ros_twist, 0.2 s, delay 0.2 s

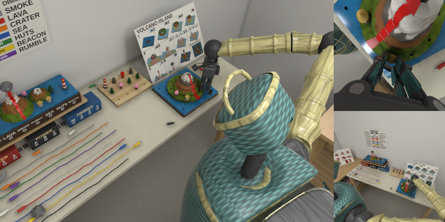R 648 -365 72, 0 0 -100, 76 -64 0, 22. Base. Camera -184 469 1204, 52 -39 -76, -53 -85 6

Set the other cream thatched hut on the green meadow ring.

twist: {linear: {x: 0.000, y: 0.000, z: 0.000}, angular: {x: 0.00, y: 0.00, z: 0.00}}
gripper: {position: 0.018}
cmd_vel: {linear: {x: 0.000, y: 0.000}, angular: {z: 0.00}}
